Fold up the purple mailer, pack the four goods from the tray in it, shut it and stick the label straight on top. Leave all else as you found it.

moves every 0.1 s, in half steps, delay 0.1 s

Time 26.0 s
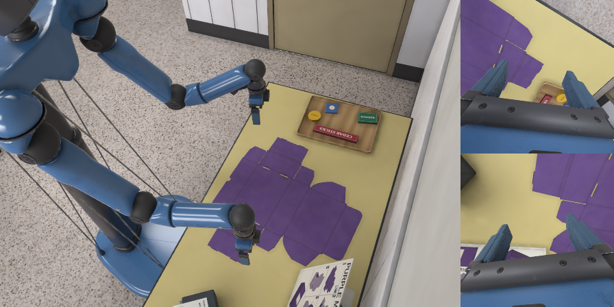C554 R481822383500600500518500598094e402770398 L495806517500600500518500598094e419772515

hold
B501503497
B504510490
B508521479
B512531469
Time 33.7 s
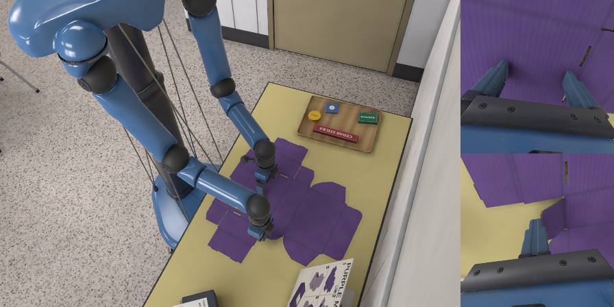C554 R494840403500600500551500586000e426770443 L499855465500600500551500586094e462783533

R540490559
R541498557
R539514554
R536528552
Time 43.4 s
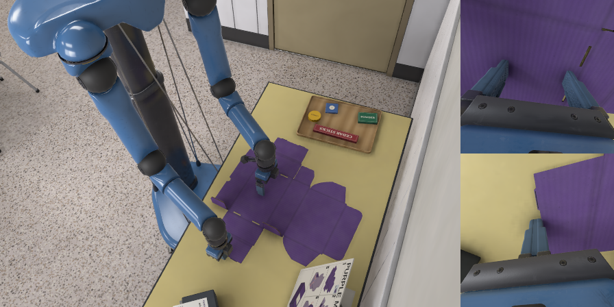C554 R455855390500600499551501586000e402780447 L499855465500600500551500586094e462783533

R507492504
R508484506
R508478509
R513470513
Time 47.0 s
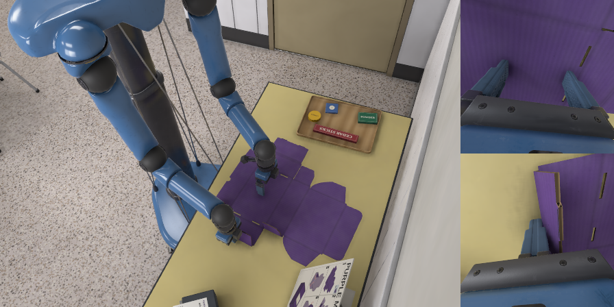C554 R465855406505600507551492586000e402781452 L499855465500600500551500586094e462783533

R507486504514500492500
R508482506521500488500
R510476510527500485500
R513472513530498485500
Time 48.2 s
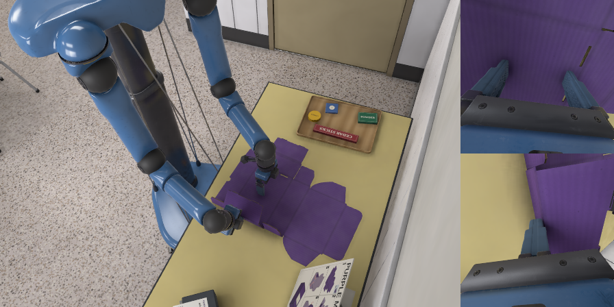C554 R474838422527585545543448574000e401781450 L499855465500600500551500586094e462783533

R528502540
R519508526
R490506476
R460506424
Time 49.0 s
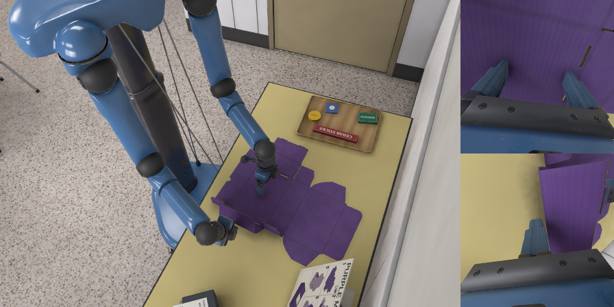C554 R466840408527585546543447573000e402779443 L499855465500600500551500586094e462783533

hold
hold
R486472463489498505540 L501502501500500500460
R474442433479494510540 L503480503500500500460
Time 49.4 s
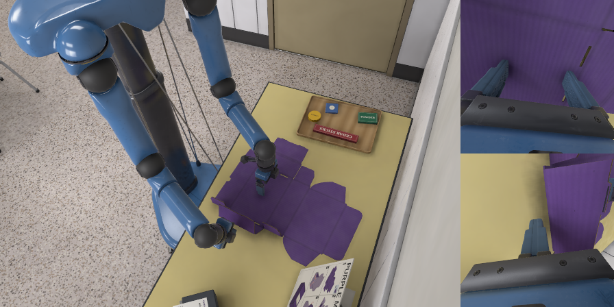C554 R464838405526587542543450575000e401779443 L499855465500600500551500586094e462784534

R498432449476482504540 L514464506499500501460
R527436482477468497540 L522464512
R551442509480460491540 L534478520500500500460
R560448528480454488540 L546490525499500499460
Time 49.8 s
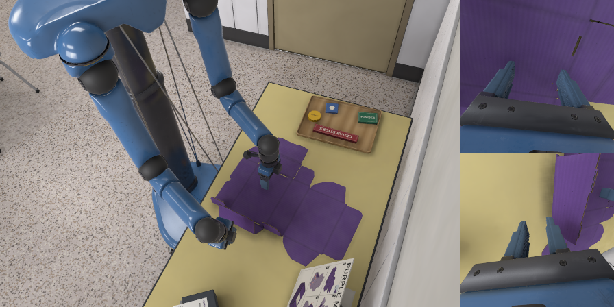C554 R469824399519593532525464590046e406778441 L504848467499600500551500586059e463784535

R563458539480452488540 L552498525499500501460
R559470552480452491533 L553500524499500501460
R550484563479452493500 L553500524500500500460
R541496571479450495500 L553500526500500500471
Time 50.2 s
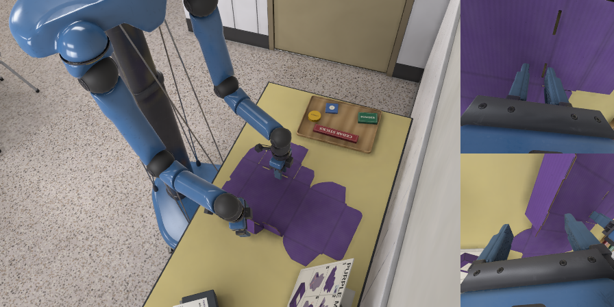C554 R482817410516596523487479597093e411777445 L516848472498600499551502586014e466783535

R531514578479450498500 L552500528
R524530582480452500500 L552500525
R516546582482452501500 L552500525499500499500
R510558577483450503500 L552500525
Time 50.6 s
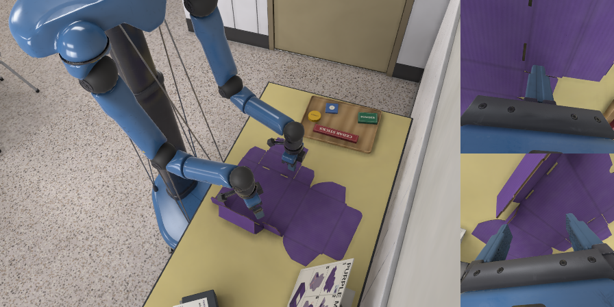C554 R488823428509599512451494587093e411779454 L528848478498600498551503586000e470782534

R507568571484450504500 L553500524500500500500
R503576567486450505500 L555498525
R503580558486448505500 L552498525500500500500
R503576550489452505500 L548500523
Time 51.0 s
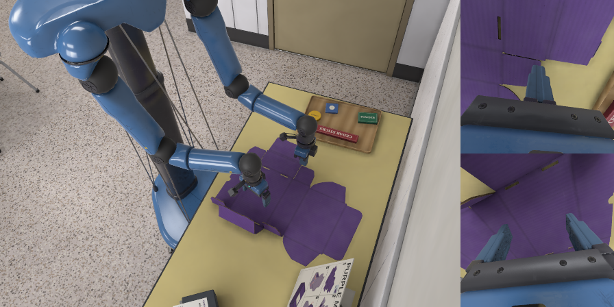C554 R489839443502600502421500561093e410780461 L540848484498600498551503586000e477781532

R501546530494472503500 L529500516
R501514510 L508500506
R499500501500498500500 L499500499500500500500
hold
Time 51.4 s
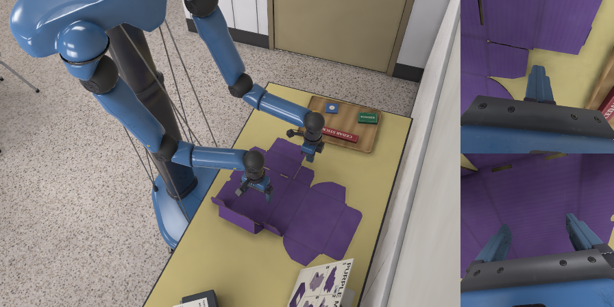C554 R489845447500600499414500550093e411780462 L544848486498600497551503586000e479780532

hold
hold
hold
hold
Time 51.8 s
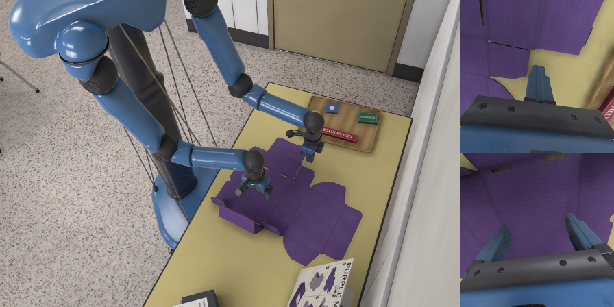C554 R489845447500600499414500550093e411780462 L544848486498600497551503586000e479780532

R497498503
hold
hold
hold
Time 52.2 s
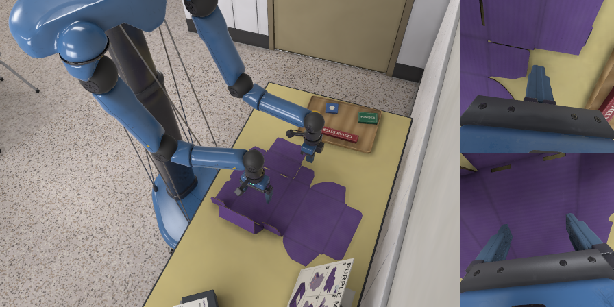C554 R489845447500600499414500550093e411780462 L543848486498600497551503586000e479780532

R500524500500502500500
R499546501501504499500
R497544500
R499536499
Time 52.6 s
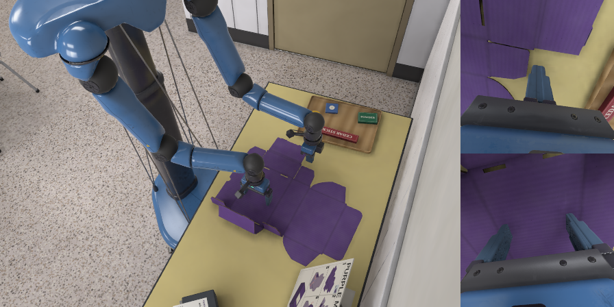C554 R489852447500600500415500552093e411780462 L544848486498600497551503586000e479780532

R500532500500500500500
R500530503
R499530501
hold
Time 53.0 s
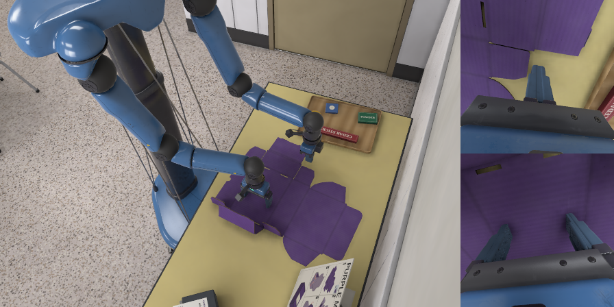C554 R489855447500600500415500552093e413779462 L543847486498600497551503586000e479780532

hold
hold
L506528494501500499500
L507550493503502497500
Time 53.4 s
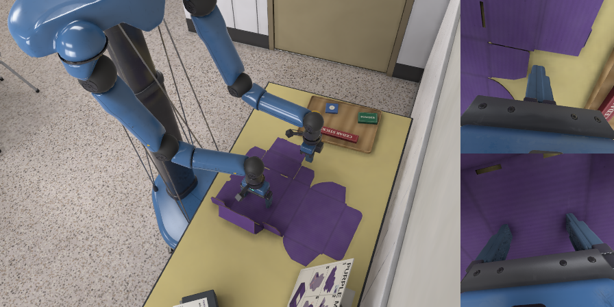C554 R489855447500600500415500552093e413780462 L543850486499600498551503586000e479780531

L504542493
L502524493
L497512489
L496504487
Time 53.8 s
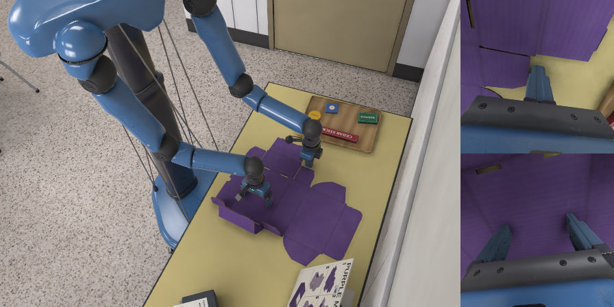C554 R489855447500600500415500552093e413780462 L543855484500600499552501586000e480779530

L497504489
L500504492
L502502493
L502500493
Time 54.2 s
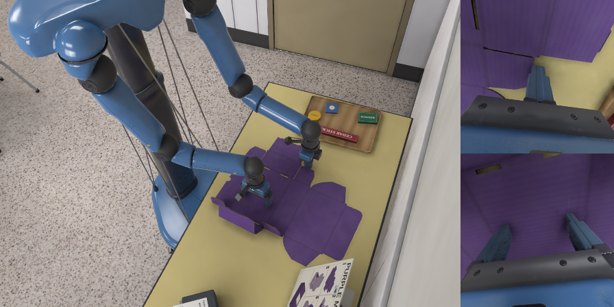C554 R489855447500600500415500552093e413780462 L542855483500600499551501586000e480779530

L502494493
L502490493
L500484492
L499478490
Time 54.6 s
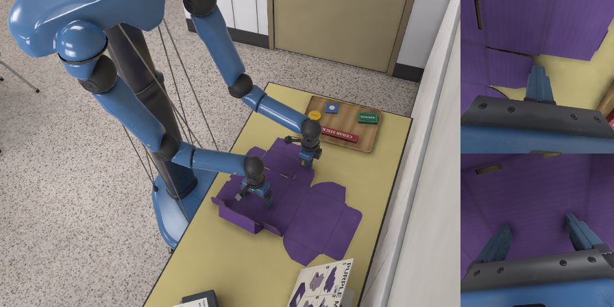C554 R489855447500600500415500552093e413780462 L542853483500600499551501586000e480779530

L497468486
L493464479
L488460470
L481460460
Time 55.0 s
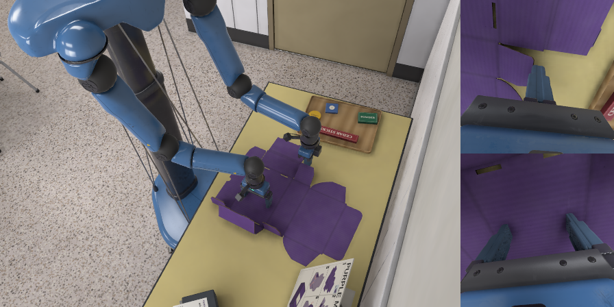C554 R489855447500600500415500552093e413780462 L540844480500600499551501586000e478780529

L475466449
L471476442
L467490437
L466506433
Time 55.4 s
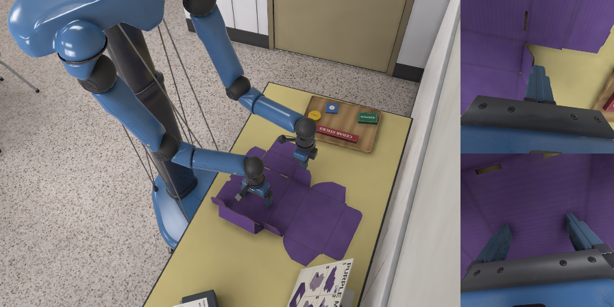C554 R489855447500600500415500552093e413779462 L534837469500600499551501586000e478779525

L467522437
L471536444
L477540453
L484540463
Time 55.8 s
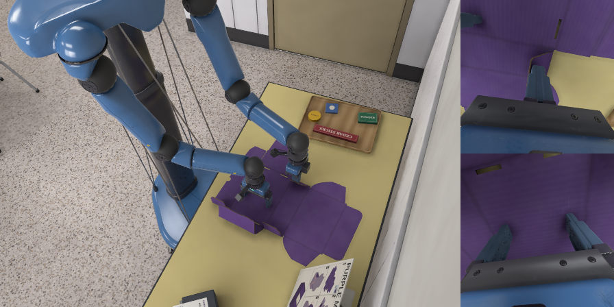C554 R489855447500600500415500552093e413780462 L526843457500600499551501586000e477777519

L492540477497500503500
L500538489494500503500
L504532499
L507522504
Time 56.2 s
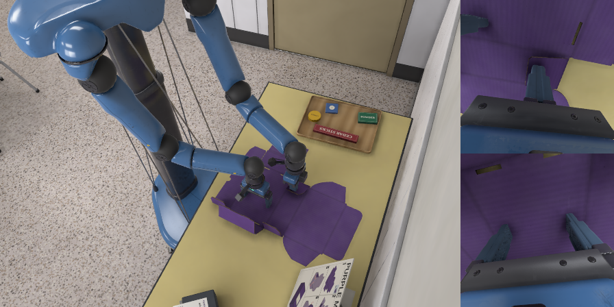C554 R489855447500600500415500552093e413780462 L525850455499600496551504586000e478776518

L511494511
L517468520
L525458532
L530462543
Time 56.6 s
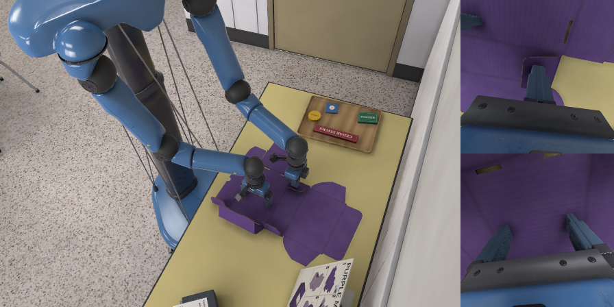C554 R489855447500600500415500552093e413780462 L528844459499600496551504586000e477778522

L535474550
L533488554
L512500569
L486508586
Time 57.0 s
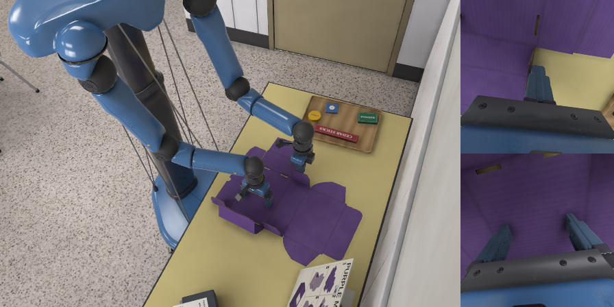C554 R489855447500600500415500552093e413780462 L533840473499600496551504586000e475780529

L458516588
L439520578
L429522574
L427522574
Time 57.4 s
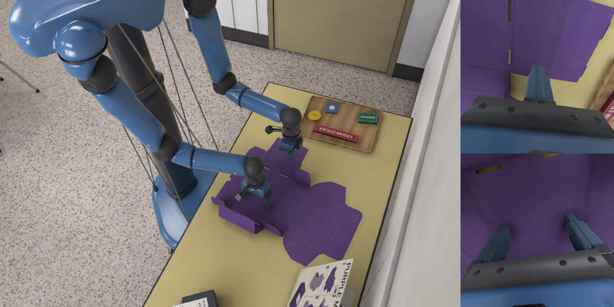C554 R489855447500600500415500552093e413780462 L519843492499600496552504586000e459785544

L427524571
L427524571
L425522572
L431520567
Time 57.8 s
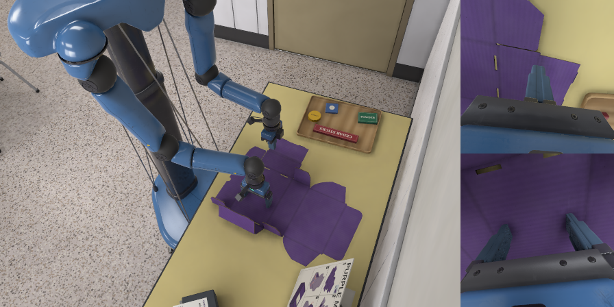C554 R489855447500600500415500552093e413780462 L502848508499600496552504586000e440783559

L460514539
L490506513
hold
hold
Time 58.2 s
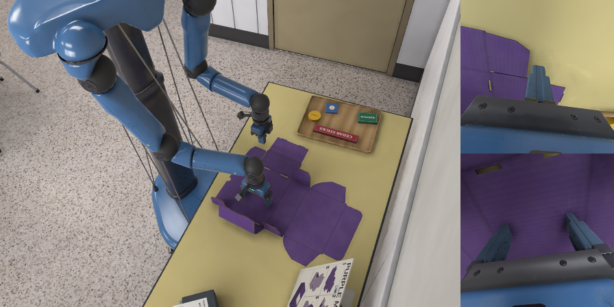C554 R489855447500600500415500552093e413780462 L496849514499600496551504586000e434782563

hold
hold
L506504497
L509506494
hold
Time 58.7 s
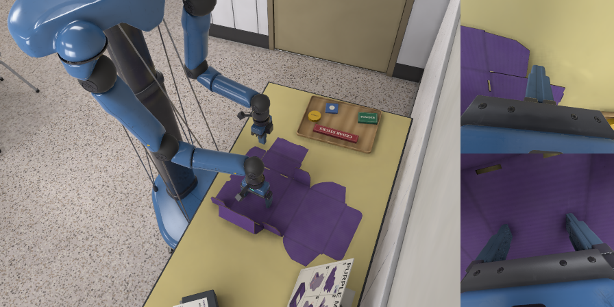C554 R489855447500600500415500552093e413780462 L497849514499600496551504586000e435782563

hold
L504504499
L503520497503500500500
L504536496504500499500
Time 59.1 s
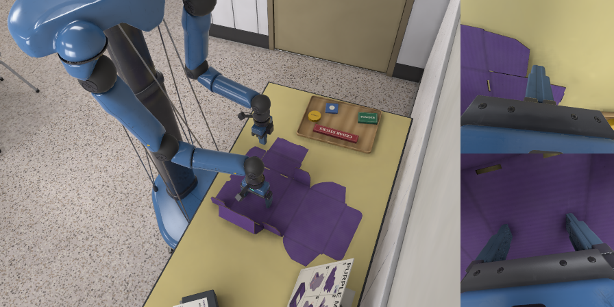C554 R489855447500600500415500552093e413780462 L497851513499600497551503586000e435782563

L504534493504502499500
L500522492
L497510489
L496508484
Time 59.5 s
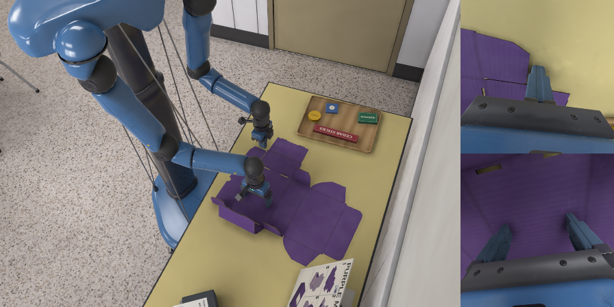C554 R489855447500600500415500552093e413779462 L497855513500600500552500585000e437782563

L496508484
hold
L500506492
L500502492
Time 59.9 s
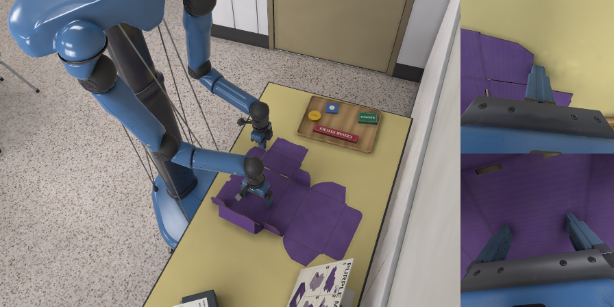C554 R489855447500600500415500552093e413780462 L496855511500600500552500585000e438782563

L500498494
L500492494
L499482493
L499474490
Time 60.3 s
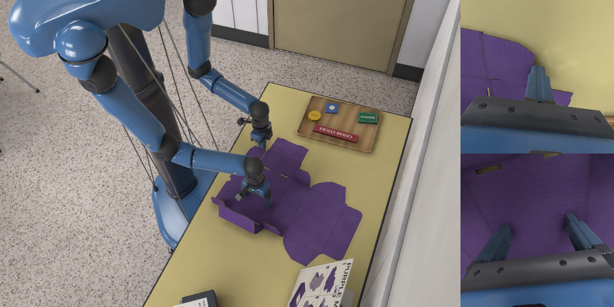C554 R489855447500600500415500552093e413780462 L496853511500600500552500585000e437782563

L495468486
L492462480
L486460471
L481460460
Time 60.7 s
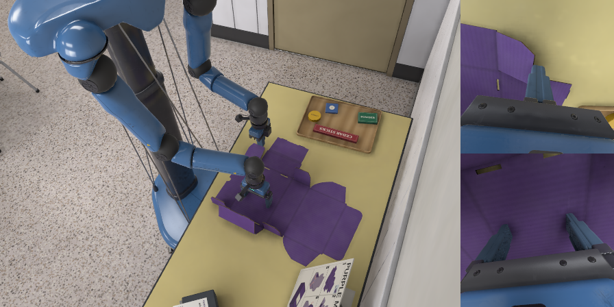C554 R489855447500600500415500552093e413780462 L494845508500600500552500585000e438782564

L473464449
L468474441
L467488437499500501500
L467498437
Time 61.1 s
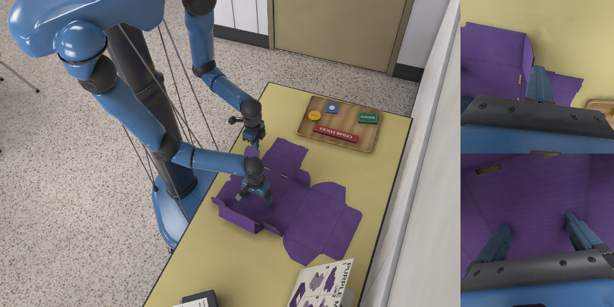C554 R489855447500600500415500552093e413780462 L487838497500600499552500585000e444783564

L468514439
L473526443
L477536453
L482540464
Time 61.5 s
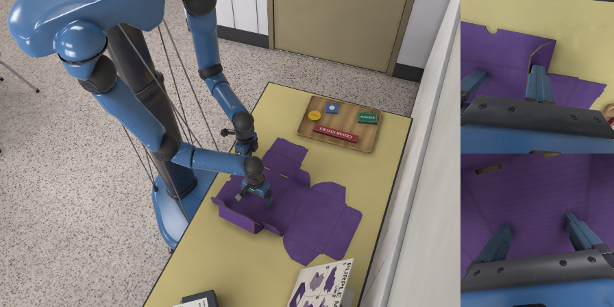C554 R489855447500600500415500552093e413780462 L480843485500600499552500585000e450784559

L492540477497500503500
L499538490494500506500
L506530500
L508520506
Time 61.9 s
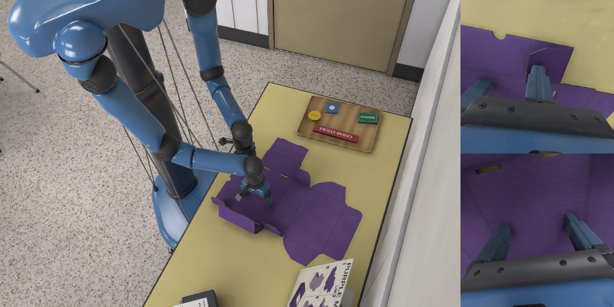C554 R489855447500600500415500552093e413780462 L478851483498600497552504586000e450784558

L511492511
L517466520500500500500
L525458532
L530462543
